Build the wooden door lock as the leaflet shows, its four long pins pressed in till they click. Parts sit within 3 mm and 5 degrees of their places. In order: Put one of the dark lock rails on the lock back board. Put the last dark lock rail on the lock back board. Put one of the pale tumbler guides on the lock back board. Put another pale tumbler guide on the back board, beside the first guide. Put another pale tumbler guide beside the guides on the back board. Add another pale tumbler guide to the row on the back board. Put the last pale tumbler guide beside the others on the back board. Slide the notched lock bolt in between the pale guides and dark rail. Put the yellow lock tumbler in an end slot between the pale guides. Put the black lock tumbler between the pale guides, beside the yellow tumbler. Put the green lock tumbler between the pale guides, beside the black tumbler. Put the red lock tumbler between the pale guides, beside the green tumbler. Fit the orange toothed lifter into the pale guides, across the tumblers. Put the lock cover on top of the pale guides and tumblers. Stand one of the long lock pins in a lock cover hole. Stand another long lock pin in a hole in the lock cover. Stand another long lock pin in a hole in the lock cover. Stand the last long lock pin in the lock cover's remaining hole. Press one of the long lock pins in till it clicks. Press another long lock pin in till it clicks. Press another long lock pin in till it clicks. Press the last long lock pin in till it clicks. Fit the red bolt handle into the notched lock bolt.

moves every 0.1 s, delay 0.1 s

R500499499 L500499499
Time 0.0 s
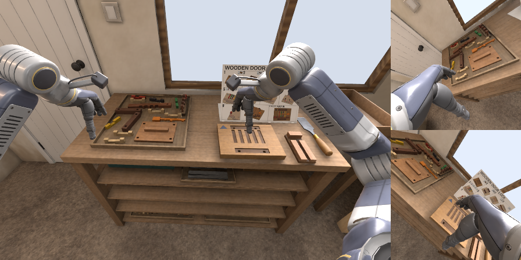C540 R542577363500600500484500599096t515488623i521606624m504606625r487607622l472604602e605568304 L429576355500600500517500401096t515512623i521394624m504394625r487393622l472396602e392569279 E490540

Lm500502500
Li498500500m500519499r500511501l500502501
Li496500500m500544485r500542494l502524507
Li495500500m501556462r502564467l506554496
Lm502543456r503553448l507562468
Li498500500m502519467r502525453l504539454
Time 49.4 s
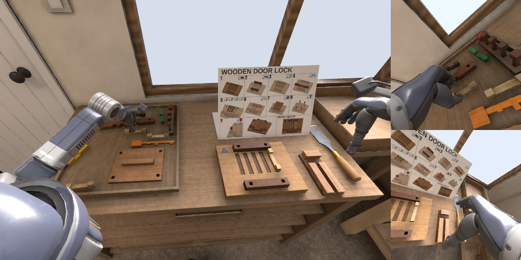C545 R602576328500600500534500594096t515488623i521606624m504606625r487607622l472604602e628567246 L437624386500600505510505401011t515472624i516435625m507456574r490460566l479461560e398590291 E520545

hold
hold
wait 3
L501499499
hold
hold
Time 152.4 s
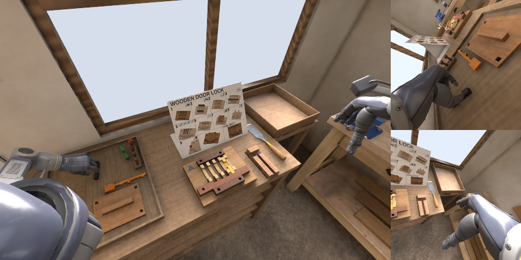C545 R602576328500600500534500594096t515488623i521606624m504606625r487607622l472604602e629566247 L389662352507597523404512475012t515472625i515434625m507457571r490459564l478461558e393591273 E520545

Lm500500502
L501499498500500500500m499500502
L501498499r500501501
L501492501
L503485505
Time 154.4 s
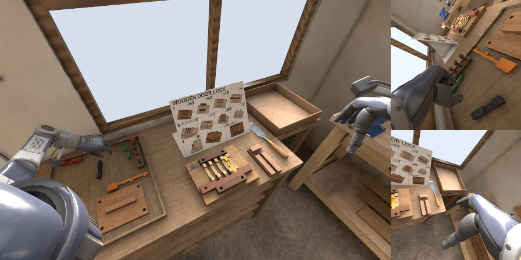C545 R602577327499600499534501594096t515488623i521606624m504606625r487607622l472604602e627566246 L399655370507597522404512475012t515472625i515434625m506457574r490460566l479460560e395587288 E520545

B479518501
B491508501
hold
hold
hold
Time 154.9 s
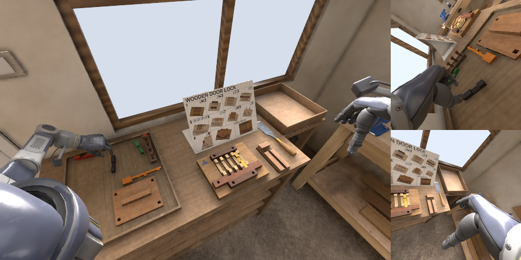C545 R604576328500600500534500594096t515488623i521606624m504606625r487607622l472604602e630567247 L401655372508597522404513475012t515472625i515434625m506457574r490460566l479460560e397587289 E520545

hold
hold
hold
hold
hold
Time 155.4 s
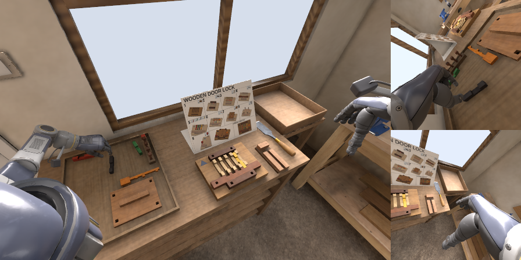C545 R602575328500600500534500594096t515488623i521606624m504606625r487607622l472604602e630566247 L400655371508597522404513475012t515472625i515434625m506457574r490460566l479460560e397587289 E520545

hold
L501497499499495500500
L499496498498488500500
L499496497498481499500
L501496498497474499500
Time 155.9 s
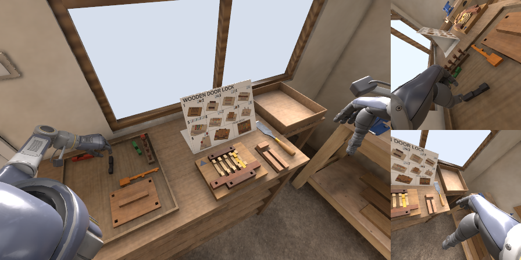C545 R602576328500600500534500594096t515488623i521606624m504606625r487607622l472604602e628566246 L400655371505598520408512463012t515472625i515434625m506457574r490460566l479460560e395588286 E520545

L503496500496468498500e492501469
R501500499 L503497501495465497500e492496472
L502499500496463496500
L502501500497464496500
L501502500498469496500e491480492
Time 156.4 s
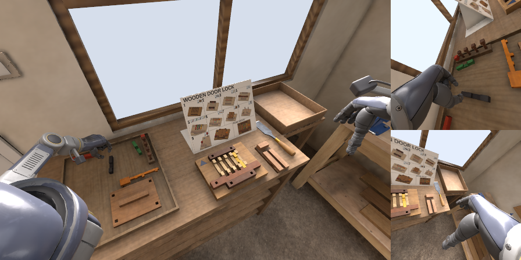C545 R602576328500600500534500594096t515488623i521606624m504606625r487607622l472604602e628566247 L400654371499599513448511415012t515472625i515434625m506457574r490460566l479460560e391588270 E520545

L500502499498473496500
L500501499498475496500e491470507
L501501499499477496500e494479507
L501501499500478496500e499497501
L501501500500478496500
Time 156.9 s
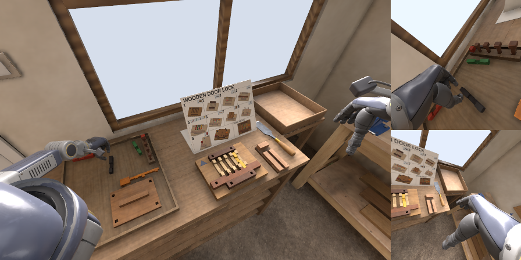C545 R602576328500600500534500594096t515488623i521606624m504606625r487607622l472604602e628566247 L401655371500600510493510401012t515472625i515434625m506457574r490460566l479460560e387576270 E520545

L500501500500475496500
L500502499500469495500
L499502499501463495500
L498502499502462495500
L499502499503462495500
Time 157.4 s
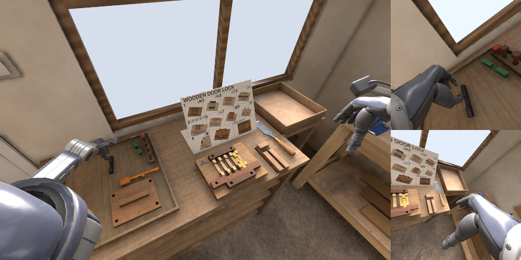C545 R602576328500600500534500594096t515488623i521606624m504606625r487607622l472604602e629566247 L401657372504599511548508413012t515472625i515434625m506457574r490460566l479460560e393593266 E520545

L500503499503462496500
L500504498503462496500
L500504498504463496500
L501504498505463497500e520513525
L502505498505463498500e517507529
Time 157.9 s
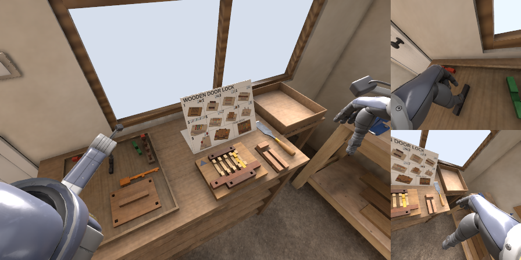C545 R602576328500600500534500594096t515488623i521606624m504606625r487607622l472604602e628566247 L401659371501598521594506466012t515472625i515434625m506457574r490460566l479460560e407610273 E520545

L502504498505466499500e516504529
L501504498504470499500e515502526
L501504499504475500500e513500524
L501504499504479500500
L500504499503484500500
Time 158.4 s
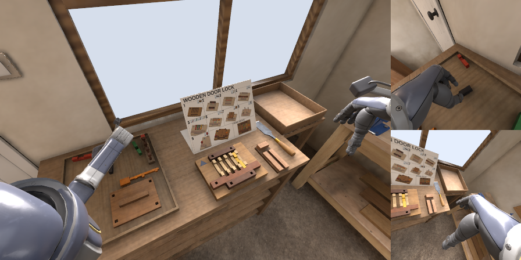C545 R602576328500600500534500594096t515488623i521606624m504606625r487607622l472604602e628567246 L401661371489596526597505522012t515472625i515434625m506457574r490460566l479460560e416613286 E520545

L500505499501492500500
L500504499
L500503499
hold
L500500499
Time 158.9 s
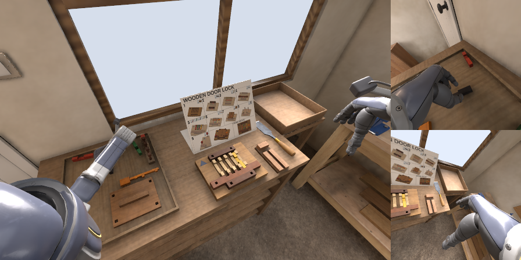C545 R602576328500600500534500594096t515488623i521606624m504606625r487607622l472604602e628567246 L401664371486595527594504533012t515472625i515434625m506457574r490460566l479460560e418613290 E520545

L500500499
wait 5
L499499499
hold
hold
hold
L499504498
L498508497
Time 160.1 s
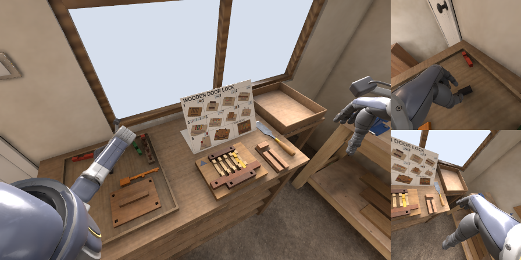C545 R602576328500600500534500594096t515488623i521606624m504606625r487607622l472604602e628567246 L400664371486595527594504533012t515472625i515434625m506457574r490460566l479460560e418613290 E520545

L498510497
L499511498
L500510499
L500507498
L500503498
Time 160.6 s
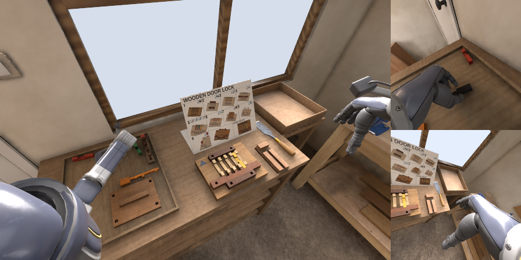C545 R602576328500600500534500594096t515488623i521606624m504606625r487607622l472604602e628567246 L400669371486595527594504533012t515472625i515434625m506457574r490460566l479460560e420614289 E520545

hold
hold
L500500499t499494500i500504500
hold
Li500504500
Lt500495500i500505500
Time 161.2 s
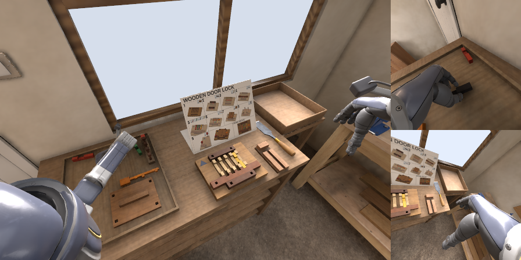C545 R602576328500600500534500594096t515488623i521606624m504606625r487607622l472604602e628567247 L400671370486595527594504533007t515469625i515437625m506457574r490460566l479460560e420614289 E520545

Lt500495500i500505500
Lt500498499i500502499
L500498499500501500500t501494498i501506498m500500499r500499498l500500499
L501491499500503500500t501491497i501508497m500500497r500500497l500500497
L504481499500505500500t501491497e493497496
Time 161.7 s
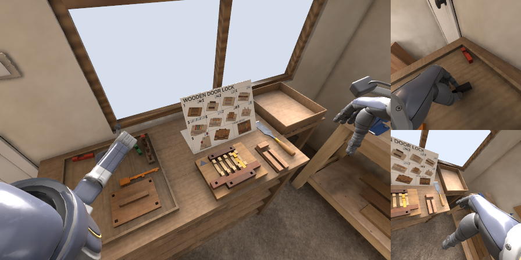C545 R602576328500600500534500594096t515488623i521606624m504606625r487607622l472604602e628567247 L400670370487595527595504532004t515467625i515439625m506457574r490460566l479460559e420614289 E520545

L513471498500510500500t501490497i501508498m500500497r500500497e491497493
L524466498500515500500m500500497r500500497l501499498e492499490
L539469497500520500500m500500497l501499498e496502489
L551474497500525500500m500500497r500500497l501499498e498504489
L557482497500530500500m500500497l500500498e499504489
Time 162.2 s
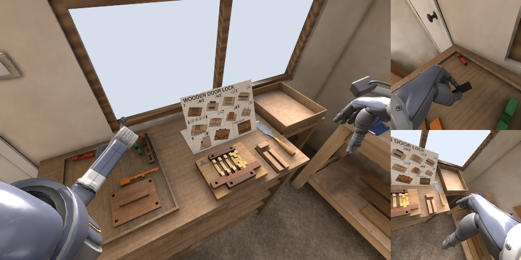C545 R602576328500600500534500594096t515488623i521606624m504606625r487607622l472604602e628566247 L411656370493595529599504509003t515465624i515439626m506456569r490460561l479460555e416614284 E520545

L560490497500533500500e498502490
L560495497500535500500m500500497r500499497l500500498e497500491
L559498497499537500500e495498494
L558499498499538499500m500500497l500499498e492494498
L556499498500537499500e490491503
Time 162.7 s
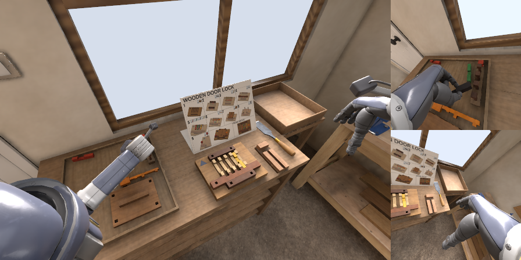C545 R602576328500600500534500594096t515488623i521606624m504606625r487607622l472604602e628566247 L444651369511596527586505449003t515465624i515439626m506456565r490459557l479459553e414615278 E520545

L554500498500537499500m500499498r500499499e489488509
L554500499500538500500e489486515
L554499499500538500500e491483522
L555499499500537499500t501492498i502509497r499498499e493479529
L555500500500537499500e497476536
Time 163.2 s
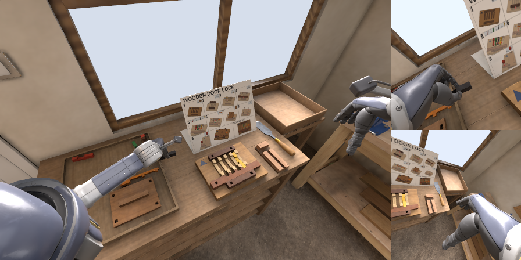C545 R602576328500600500534500594096t515488623i521606624m504606625r487607622l472604602e628566247 L475651367525596512531504405003t515465624i515439626m506455563r490458556l478459551e409608285 E520545

L556500500500538499500e503472543
L558499500500538499500e511468550
L560499500500537499500e521464555
L562498500500536499500
L563497501500534499500
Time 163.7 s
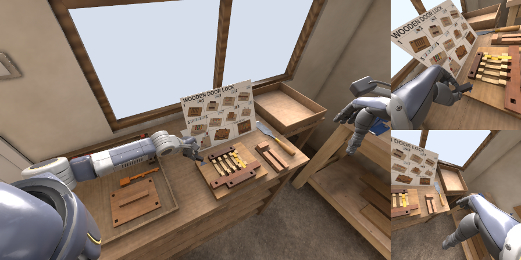C545 R602576328500600500534500594096t515488623i521606624m504606625r487607622l472604602e628566247 L507651366527596492461503408004t515466625i516440625m506455563r490457556l478459551e413592309 E520545

L564497501501531499500
L564498501501528499500
L560501499501524499500
L552505498500520499500
L535512498500514499500t501490497i500507498
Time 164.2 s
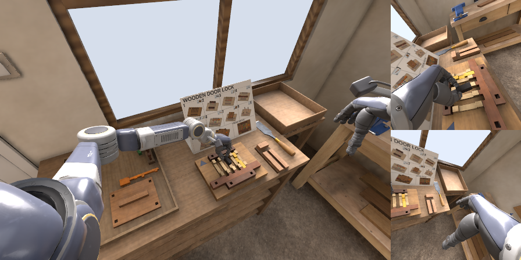C545 R602576328500600500534500594096t515488623i521606624m504606625r487607622l472604602e628566246 L540652365519596479418503443004t515466625i516440625m506455563r490457556l478459551e440586327 E520545

L519517498500508499500
L506514499501503500500
L500508499
L498504500
L499502500e503499501
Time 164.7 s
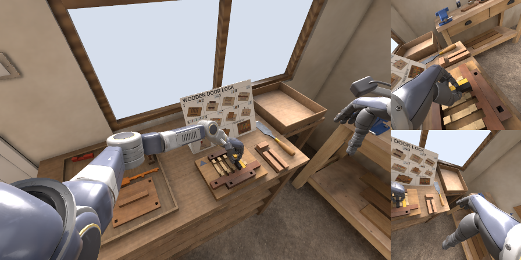C545 R602576328500600500534500594096t515488623i521606624m504606625r487607622l472604602e628566246 L550659364515596476410503456003t515466624i515439625m506455563r490457556l478459551e454592326 E520545

hold
hold
L499499499
hold
hold
hold
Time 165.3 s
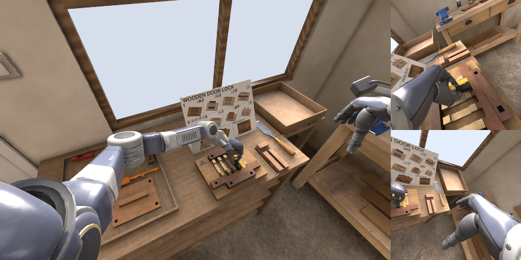C545 R602576328500600500534500594096t515488623i521606624m504606625r487607622l472604602e628566246 L550659365516596476410504456003t515466624i515439625m506455563r490457556l478459551e455591327 E520545

hold
L498499499
hold
hold
hold
R499499499
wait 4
L499502499500499499500
L498504499
